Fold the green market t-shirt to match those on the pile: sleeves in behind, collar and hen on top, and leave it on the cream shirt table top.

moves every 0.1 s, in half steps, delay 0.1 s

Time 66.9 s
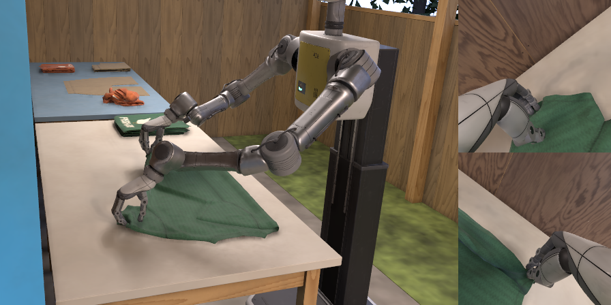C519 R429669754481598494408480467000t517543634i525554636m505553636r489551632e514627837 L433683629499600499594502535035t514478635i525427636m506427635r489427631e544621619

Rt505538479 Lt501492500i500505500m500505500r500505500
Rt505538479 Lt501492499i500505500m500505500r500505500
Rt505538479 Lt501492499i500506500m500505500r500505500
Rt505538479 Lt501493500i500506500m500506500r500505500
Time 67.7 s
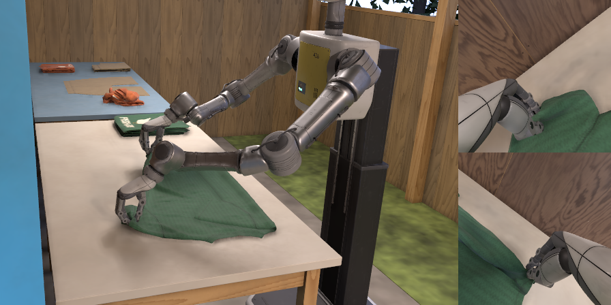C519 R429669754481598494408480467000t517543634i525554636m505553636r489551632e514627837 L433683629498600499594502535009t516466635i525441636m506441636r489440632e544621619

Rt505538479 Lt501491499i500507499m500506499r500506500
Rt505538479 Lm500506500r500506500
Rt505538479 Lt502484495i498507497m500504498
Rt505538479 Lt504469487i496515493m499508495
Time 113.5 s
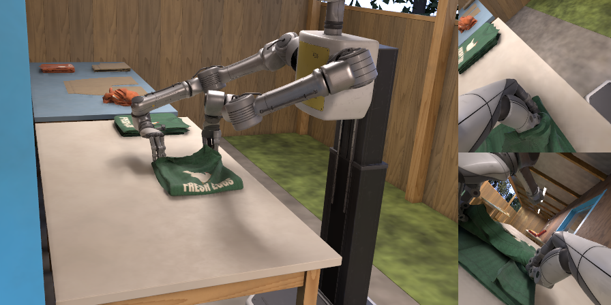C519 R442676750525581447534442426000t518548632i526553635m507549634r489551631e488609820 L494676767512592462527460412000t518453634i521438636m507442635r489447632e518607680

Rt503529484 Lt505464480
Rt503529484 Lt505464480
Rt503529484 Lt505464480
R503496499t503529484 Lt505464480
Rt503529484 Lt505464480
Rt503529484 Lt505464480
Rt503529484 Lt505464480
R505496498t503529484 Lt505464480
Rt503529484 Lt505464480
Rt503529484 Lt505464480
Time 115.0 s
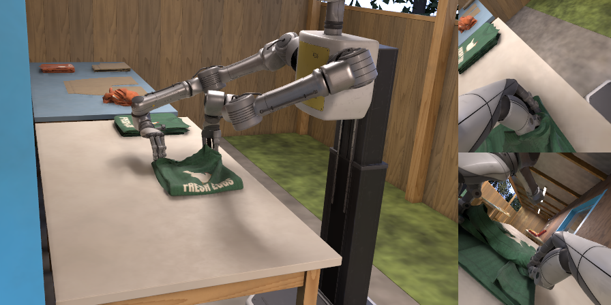C519 R442676750525581447534442426000t518548631i524557636m507553633r489559632e488609820 L494676767512592462527460412000t518454633i524438635m507439635r489438632e518607680

Ri499509500m499509500 Lt498511500i500493500m500492500r500496498
Rr500501499 Lt500502500i500499500m500496500
Rm500503500
hold
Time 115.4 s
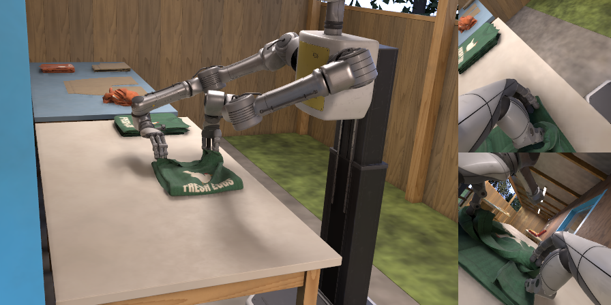C519 R442676750525581447534442426036t514525634i525577636m507577635r489578631e488609820 L494676767512592462527460412040t514478634i525422635m507422635r489422631e518607680

hold
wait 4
R502498501503502503500 L502498501503498503500
R501498503511502506500 L501500503509498505500e498498489
R502500505516502508500 L502502505515500505500e496496482
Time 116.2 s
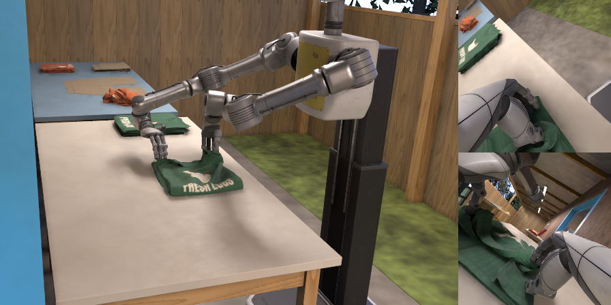C519 R442676750524583449534444425037t514524634i525577636m507578635r489578631e488608821 L494676767511592463528462412038t514477634i525422635m507422635r489422631e518607680

R502500507518502509500 L500502506518500504500e497498478
R501500509520504509500 L500502506517498506500e497496480
R499498510520504509500 L499502508519498507500e493488478
R499498510522504510500 L499500510521498507500e493488478
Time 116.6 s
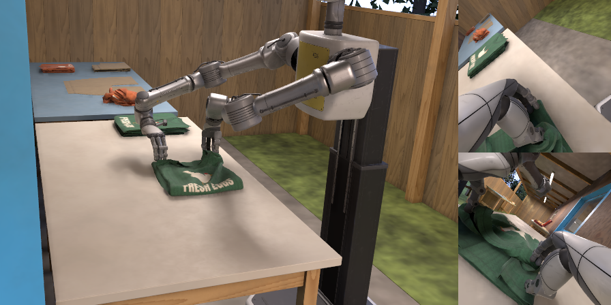C519 R441677752518589459536455418037t514524634i525577636m507578635r489578631e489604826 L494677769508596473530472409038t514477634i525422635m507422635r489422631e517607675

R500500513524502511500 L498502512521498507500e496494482
R498500516526504511500 L495504515523498508500e503510484
R495500520525504513500 L495502520523498506500
R495500521528504512500 L495502521523496506500
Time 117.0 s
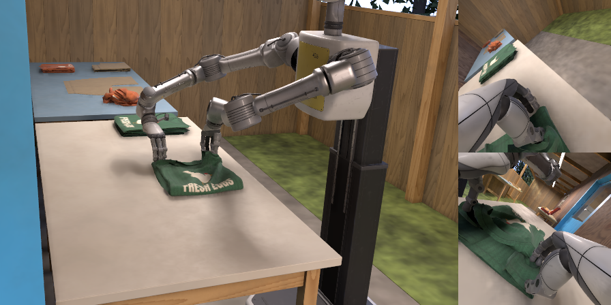C519 R440678757509597477536475410037t514524634i525578636m507578635r489578631e488598830 L492678774502600490532490406038t514477634i525423635m507422635r489422631e517606671

R494498523528504512500 L494502523525496509500e519536490
R493496525524504511500 L493500527520496509500e510518501
R492496529519504507500 L490498528514496507500e505510515
R492494529513504505500 L492496529511496504500e509512518
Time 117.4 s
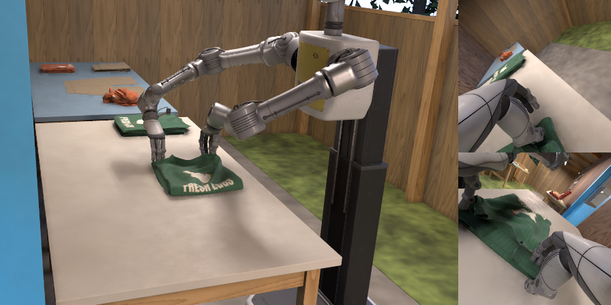C519 R437678763501600495535495406037t514524634i525578636m507578635r489578631e488591833 L490678780497600506535506406038t514477634i525423635m507422635r489422631e520612669

R494492528511504504500 L493494527511496504500e511518517
R495488521509504503500 L495488521509494503500e506512513
R496484518506504502500 L495484513508494503500e499500508
R497476516502504501500 L497478509505496504500e492484506
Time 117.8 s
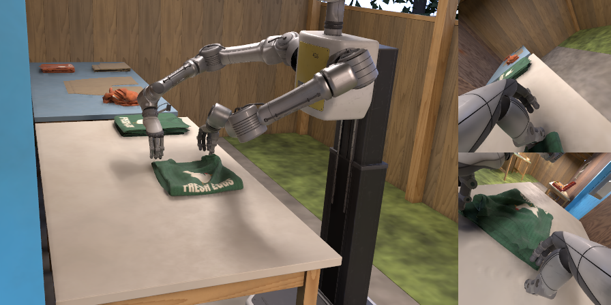C519 R435677769499600503532503405037t514524634i525578636m507578635r489578631e488587835 L487677786495599512538514409038t514477634i525423635m507422635r489422631e522615672

R498470512500504500500 L495472507503498503500e490480505
R499468508 L497468503504496501500e491484501
R501468504498504499500 L496468499e489478496
R504466501 L498466493502498501500e481464493
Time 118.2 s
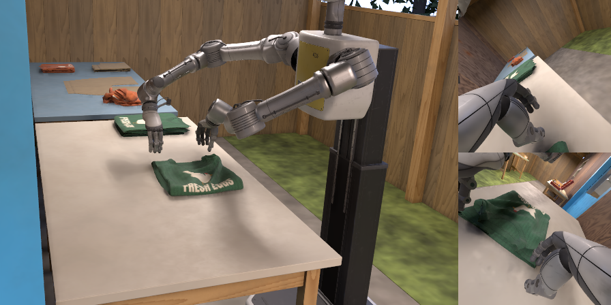C519 R434671772499600503529503404037t514524634i525578636m507578635r489578631e489583837 L486671787493599515540517410038t514477634i525423635m507422635r489422631e520612672

R504466499498502499500 L500466489500496500500e480462491
R504464499498502499500 L499466485
R504464499498504499500 L500464483500498500500
R505462498 L500464481500498500500
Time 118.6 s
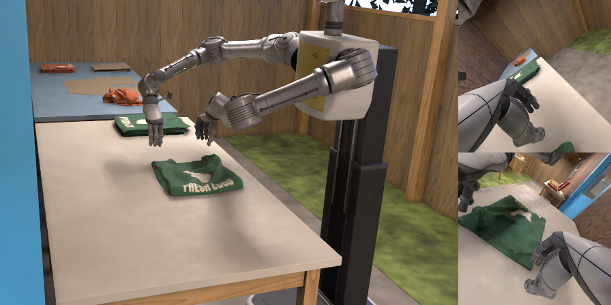C519 R435664772500600501527501404037t514524634i525578636m507578635r489578631e490580840 L485664785492599515542517411038t514477634i525423635m507422635r489422631e517605669

R507464498498502499500 L501464479500498500500
R505474498 L500474483
R503488499 L503488492
R503496499498500499500
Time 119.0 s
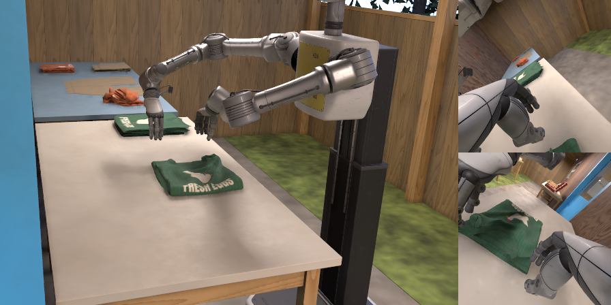C519 R435658771500600500526500403037t514524634i525578636m507578635r489578631e492576842 L485658781492599515543517411038t514477634i525423635m507422635r489422631e515601665

hold
L503498499
hold
hold
hold
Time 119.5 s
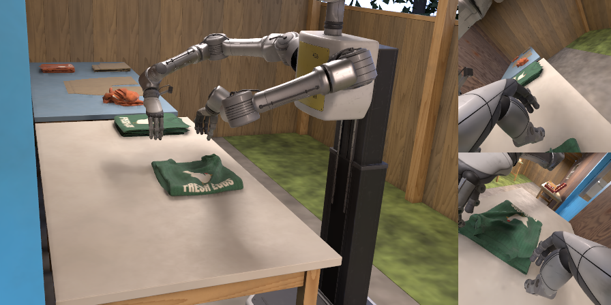C519 R435658771500600499526499403037t514524634i525578636m507578635r489578631e492576842 L485658781492599515543517411038t514477634i525423635m507422635r489422631e515601665

L503498497
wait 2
L505488474500498500500
L508480448500496500500
L509476433502494501500
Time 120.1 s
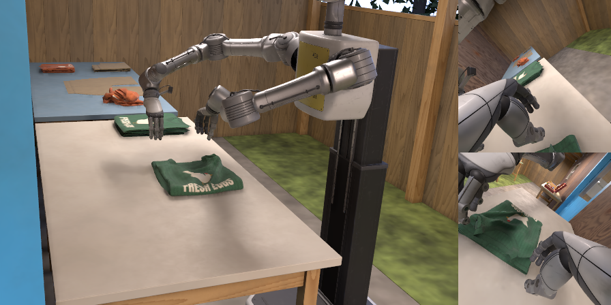C519 R435658772500600499526499403037t514524634i525578636m507578635r489578631e492576842 L485657778492599515544517412038t514477634i525423635m507422635r489422631e515601663

L511476434502494501500
L510476436500496500500e504478442
L508476435498496499500
L509476431498494499500
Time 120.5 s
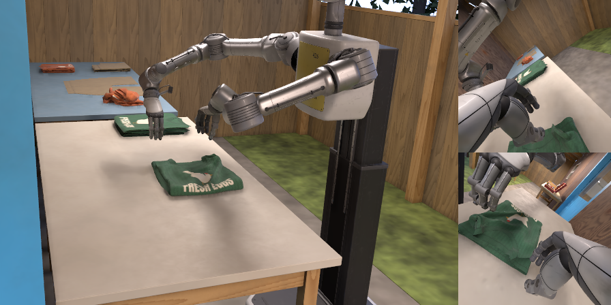C519 R435658771500600499526499403037t514524634i525578636m507578635r489578631e492576842 L487652764491598515547518414038t514477634i525423635m507422635r489422631e517600649

L509476427500494500500
L510478423500496500500
L511480421500494500500
L510482419500492500500
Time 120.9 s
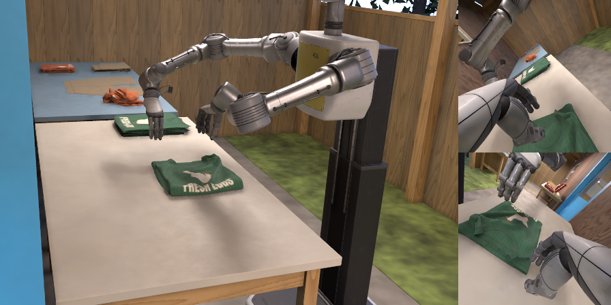C519 R435658771500600499526499403037t514524634i525578636m507578635r489578631e492576842 L488648750490598515550518416038t514477634i525423635m507422635r489422631e520596634

L508482416499490497500
L508484412499488497500e534470429
L507486409498486499500e540474429
L506486405498486499500
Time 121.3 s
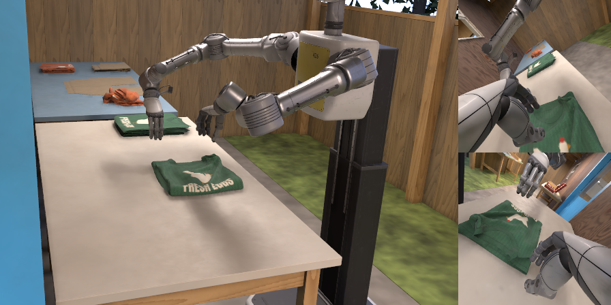C519 R435658771500600499526499403037t514524634i525578636m507578635r489578631e492576842 L489644730489598514558518420038t514477634i525423635m507422635r489422631e528593618

L507486403499486497500
L507486401499484497500
L506486400498484499500
L506488398498484499500
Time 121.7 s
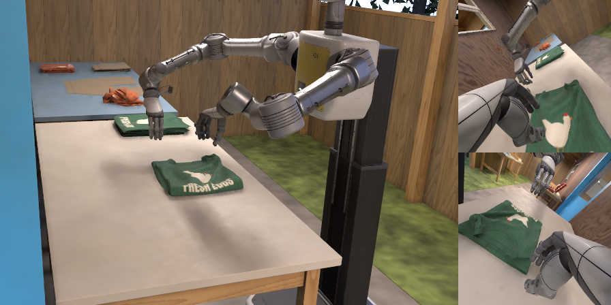C519 R435658771500600499526499403037t514524634i525578636m507578635r489578631e492576842 L490641711489599513566517426038t514477634i525423635m507422635r489422631e540589602

L507490396499484497500e568462439
L509490397499484497500e568458446
L509488397498484499500e573462449
L511490398498482499500e576460453
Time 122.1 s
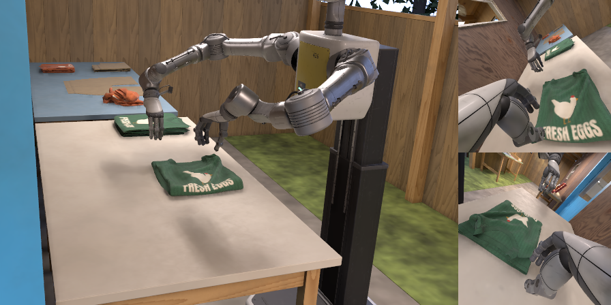C519 R435658771500600499526499403037t514524634i525578636m507578635r489578631e492576842 L491639689489599511574516435038t514477634i525423635m507422635r489422631e555582588

L513490398498482499500e573460462
L514490401499482497500
L513490403499482497500
L514492405499480497500
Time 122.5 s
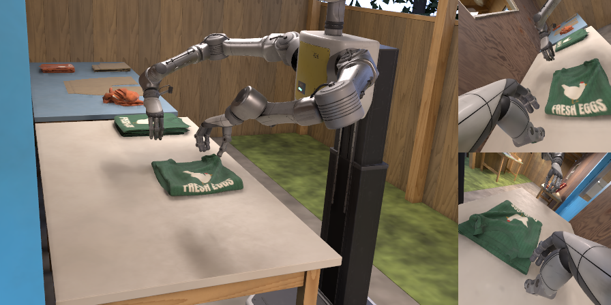C519 R435658771500600499526499403037t514524634i525578636m507578635r489578631e492576842 L493637667488599508582515445038t514477634i525423635m507422635r489422631e573574579

L516492408499480497500
L516492412499480497500
L515492416498482499500
L513492420498482499500
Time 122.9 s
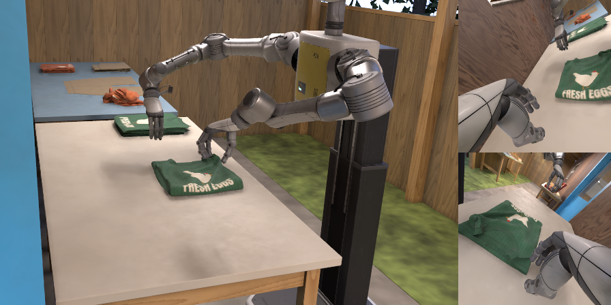C519 R435658771500600499526499403037t514524634i525578636m507578635r489578631e492576842 L496635647489599507590513457038t514477634i525423635m507422635r489422631e588567575

L515494422499482497500
L515494427499482497500
L514494431499484497500
L513494434499486497500
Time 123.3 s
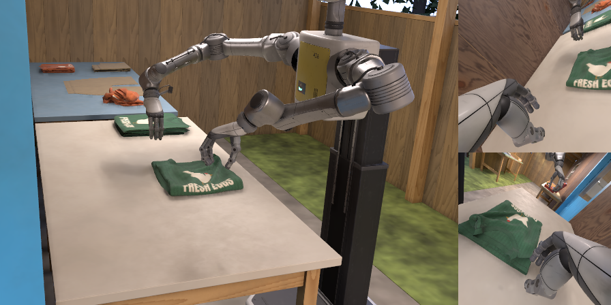C519 R435658771500600499526499403037t514524634i525578636m507578635r489578631e492576842 L499634629489599504595512471038t514477634i525423635m507422635r489422631e600561574

L514494437498486499500
L514496441498486499500
L514496443498486499500e520478503
L513496445498488499500
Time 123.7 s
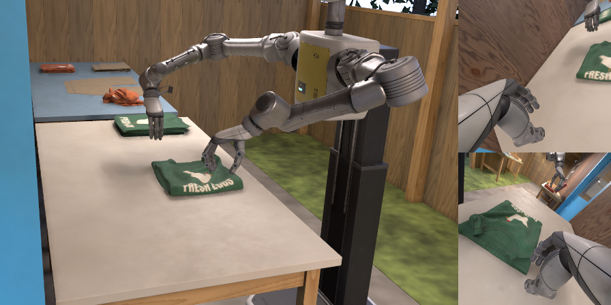C519 R435658771500600499526499403037t514524634i525578636m507578635r489578631e492576842 L502633615490599503598510481038t514477634i525423635m507422635r489422631e607557574

L512496447500488500500
L514496448501488498500
L513496452499488497500
L510496472
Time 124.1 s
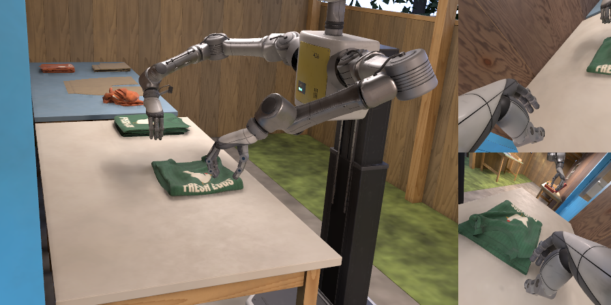C519 R435658771500600500526499403037t514524634i525578636m507578635r489578631e492576842 L504633603491600502599509490038t514477634i525423635m507422635r489422631e612552575

L505498491
hold
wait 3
L501498503
L501498504
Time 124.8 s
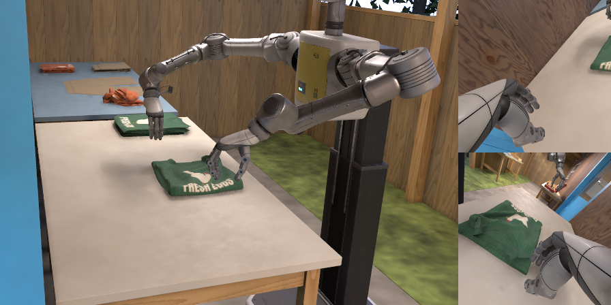C519 R435658771500600500526499403037t514524634i525578636m507578635r489578631e492576842 L505632601491600501599509492038t514477634i525423635m507422635r489422631e614551575

hold
hold
hold
R526498480
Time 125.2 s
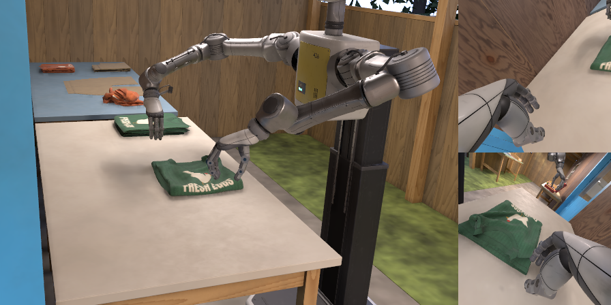C519 R435658771500600500526499403037t514524634i525578636m507578635r489578631e492576842 L505632601491600501599509492038t514477634i525423635m507422635r489422631e613551575

R551498459e504490506
R562498452501502503500e502486505
R563498454e502488505
R562498456 L502500501
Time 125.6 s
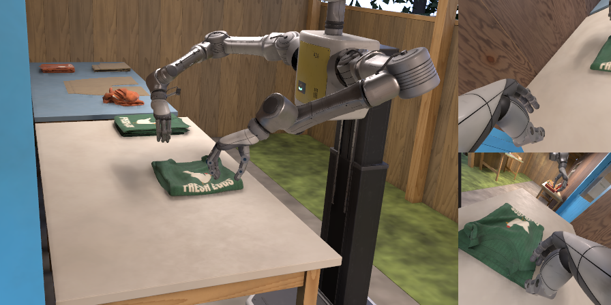C519 R445658763499600500525501403037t514524634i525578636m507578635r489578631e492574843 L505632601491600501599509492038t514477634i525423635m507422635r489422631e613551575

R562498456
R563500459
R565500461498502499500
R566500464
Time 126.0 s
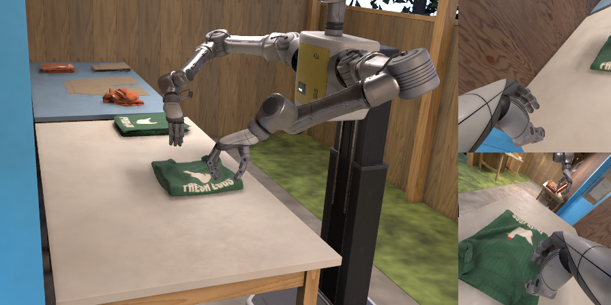C519 R458658754499600500525501403037t514524634i525578636m507578635r489578631e493573845 L505633601491600501599509492038t514477634i525423635m507422635r489422631e613552575

R565500466
R570504465501502498500
R574508465
R578516466502502501500
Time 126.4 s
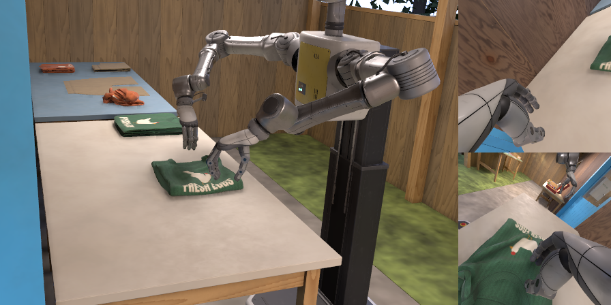C519 R472659746500600501523501403037t514524634i525578636m507578635r489578631e494574845 L505633601491600501599509492038t514477634i525423635m507422635r489422631e613552575

R577522468
R572528477500504500500
R558534491500504500500
R542544508500504500500
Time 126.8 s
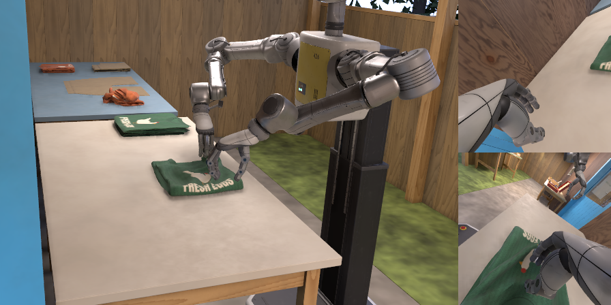C519 R488664740500600502521502402037t514524634i525578636m507578635r489578631e494582844 L505633601491600501599509492038t514477634i525423635m507422635r489422631e613552575

R528554523502502501500
R518552534502502501500
R511540540502502501500
R506524544
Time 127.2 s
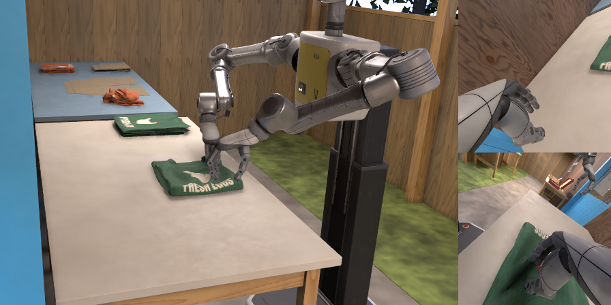C519 R493675745499600503519504402037t514524634i525578636m507578635r489578631e499590847 L505633601491600501599509492038t514477634i525423635m507422635r489422631e613552575

R500514547500502500500
R497508550
R496504554
R494502553500502500500
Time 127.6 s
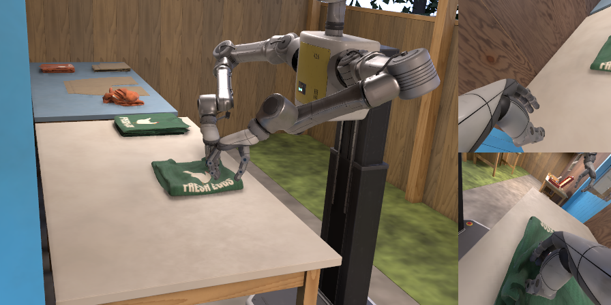C519 R493678755499600503518503402037t514524634i525578636m507578635r489578631e503586852 L505633601491600501599509492038t514477634i525423635m507422635r489422631e613552575

R494502553
R492500552e510460514
R492498552e509460512
R493500550e507464509
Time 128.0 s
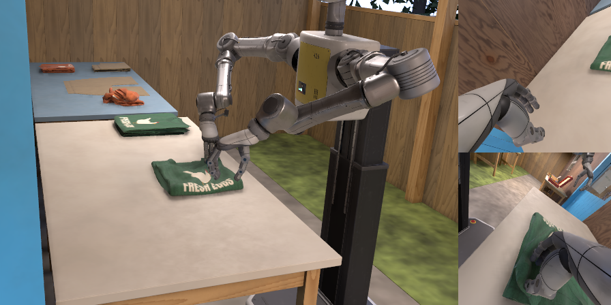C519 R491678766499600503517503402037t514524634i525578636m507578635r489578631e507578857 L505632601491600501599509492038t514477634i525423635m507422635r489422631e613552575

R492500548
R492498548
R492500546
R493498544
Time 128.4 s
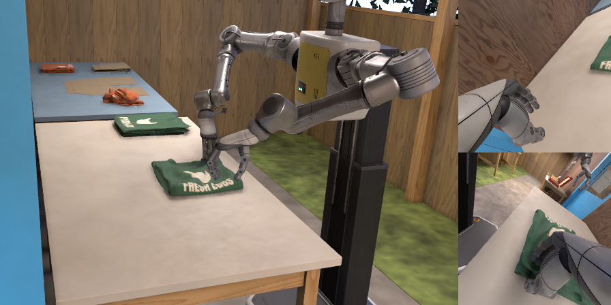C519 R489678777499600503517503402037t514524634i525578636m507578635r489578631e510571859 L505633601491600501599509492038t514477634i525423635m507422635r489422631e613552575

R493498544
R494498542
R494496540
R492492540500502500500
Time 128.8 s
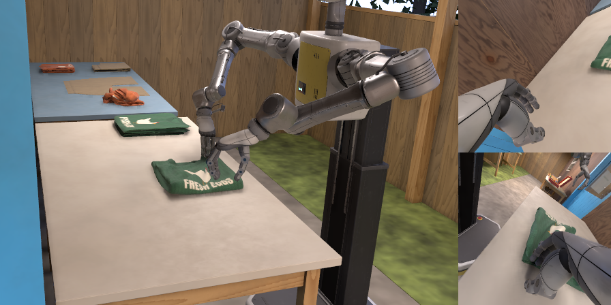C519 R487678786499600503517503402037t514524634i525578636m507578635r489578631e512566861 L505633601491600501599509492038t514477634i525423635m507422635r489422631e613552575

R489486536
R484470533498504499500i500499499
R480458531496504499500
R480454521496506501500
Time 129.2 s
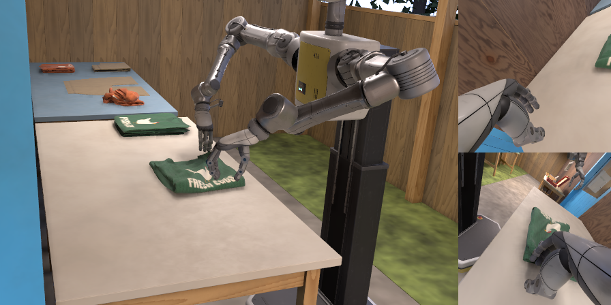C519 R484674793499600502515502401037t514524634i525577635m507578635r489578631e516561863 L505632601491600501599509492038t514477634i525423635m507422635r489422631e613552575

R479456512498508499500
R473458503498510499500
R467460497500510500500
R462460493500510500500
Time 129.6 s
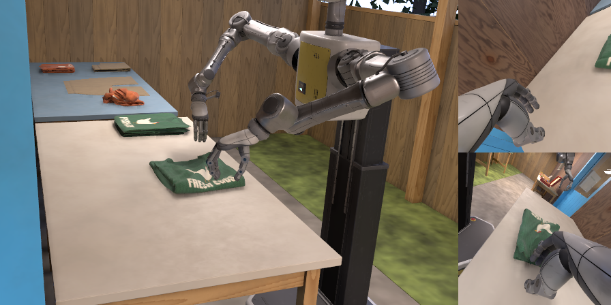C519 R479665795499600500509500400037t514524634i525577635m507578635r489578631e519555864 L505632601491600501599509492038t514477634i525423635m507422635r489422631e613552575

R457460491500510500500
R453460488500510500500
R452462485500510500500
R472476490
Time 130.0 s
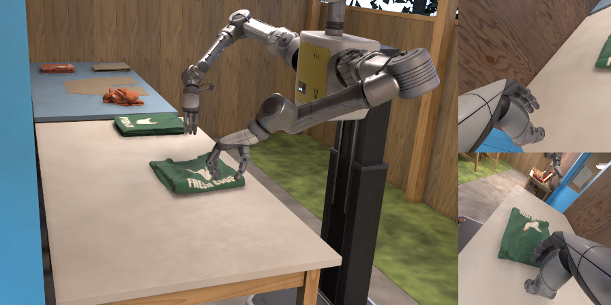C519 R469656793500600500501500400037t514524634i525577635m507578635r489578631e518553864 L505632601491600501599509492038t514477634i525423635m507422635r489422631e613552575

R491490497
hold
hold
hold
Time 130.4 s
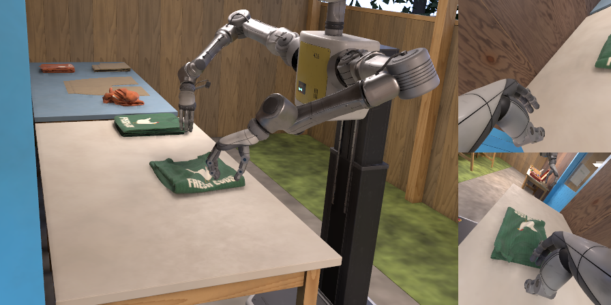C519 R466654792500600500500500400037t514524634i525577635m507578635r489578631e517553863 L505632601491600501599509492038t514477634i525423635m507422635r489422631e613552575

hold
R502500501
R501502503
hold
hold
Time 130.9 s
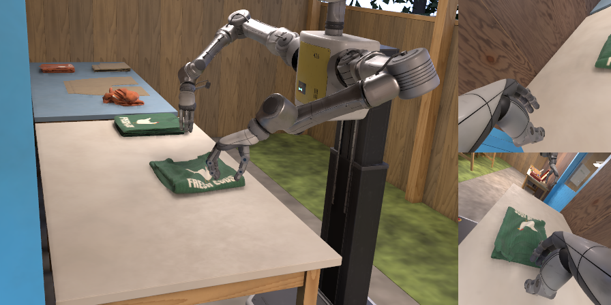C519 R466655792500600500500500400037t514524634i525577635m507578635r489578631e517553863 L505633601491600501599509492038t514477634i525423635m507422635r489422631e613552575

hold
R496492499t499496500i500504500m500504500r500504500 L502496501t499504500i500496500m500496500r500496500
R492486499500502500500t499492500i500508500m500508500r500508500 Lt499507500i500492500m500493500r500493500
R490484499t498490500i500510501m500510500r500510500 L503494499t498510500i500490500m500490500r500490500
R487484500497502501500t498489500i500511501m500511500r500511500 L503494499500498500500t498510500i500490500m500490500r500490500
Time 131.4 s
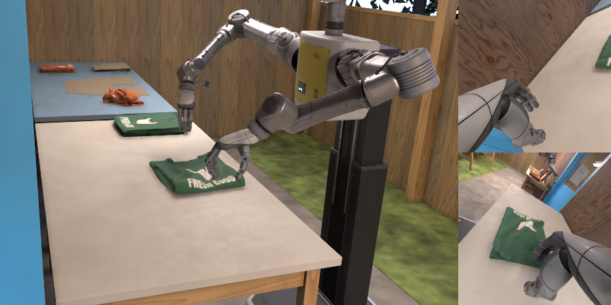C519 R465653792500600500499500400049t513519634i525583635m507584635r489584631e517553863 L505632601491600501599509492049t513482634i525417635m507416635r489416631e613551575

R485480499497502501500t498489500i500511500m500511500r500510500e495492496 L503494499t498510500i500490500m500490500r500489500
R483478500498504499500t498489500i500510500m500511500r500510500 L503492499t498511500i500489500m500489500r500489500
R479474499t498489500i500510500m500510500r500510500 L503492499t498511500i500489500m500489500r500489500
R479472499498504499500t498490500i500510500m500510500r500511500 L503492499t498511500i500489500m500489500r500490500
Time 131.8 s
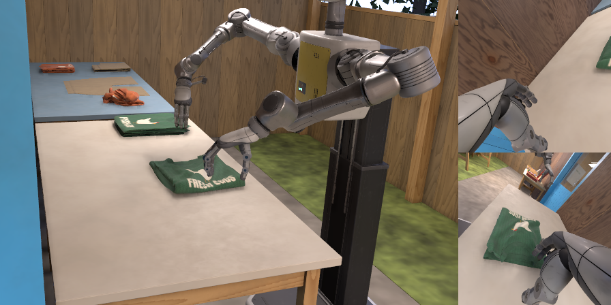C519 R461649792500600499497499400077t511505634i525598636m507598635r489598631e517551863 L505631601491600501599509492077t511495634i525402635m507402635r489402631e614551575

R475468500497504501500t498490500i500509500m500510500r500510500 L503490499t498510499i500490500m500490500r500491500
R473468499497504501500t499491499i500510499m500510500r500510500 L503488497500498500500t499509499m500490500r500492500
R471466498498504499500i500506499 L503488497i500496500r500493500
R469464498498506499500 L503490499i500497500r500496500
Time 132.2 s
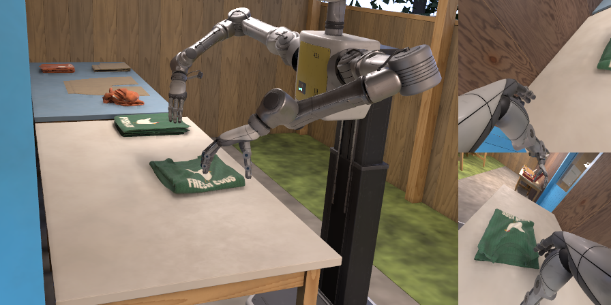C519 R455643791499600497494497400103t509492634i525612635m507611636r489612631e516551862 L505629600491600501599509493103t509509633i525390635m507389635r489389631e614550575

R469464498497506501500 L503490499
R471464498497506501500 L503490497500498500500
R472464496496506501500 L503490497
R473466497496506501500 L501490498499498502500
